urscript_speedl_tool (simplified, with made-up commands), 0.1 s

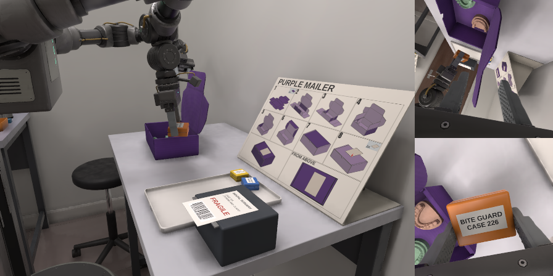R -95 209 779, 14 99 0, 0 0 -100, 75. L -98 88 1140, 19 57 -80, 93 17 33, 44. Base. Camera 330, 0 29 96, 100 0 0

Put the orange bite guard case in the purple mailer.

right: speedl(in_tool([-0.062, -0.156, 0.007, 0.10, 0.01, -0.66]), a=5)
right: rq_move(104)
left: speedl(in_tool([0.000, 0.000, 0.000, 0.00, 0.00, 0.00]), a=5)
left: rq_move(152)
set_base([0.000, 0.000, 0.00])
